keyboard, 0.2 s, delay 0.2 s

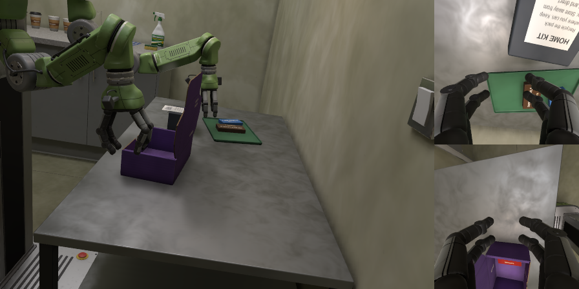R -164 342 859, 17 98 -3, -98 17 12, 43, tips 19 -29 147, 18 30 146, -18 30 147, -18 -30 147. L 27 392 1479, 15 99 1, -11 1 99, 62, tips 18 39 147, 18 -39 146, -18 -39 147, -18 39 147. Base. Camera 496, 5 34 94, 99 -15 0

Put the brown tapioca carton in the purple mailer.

L> d35 f6 w35 q2 x1
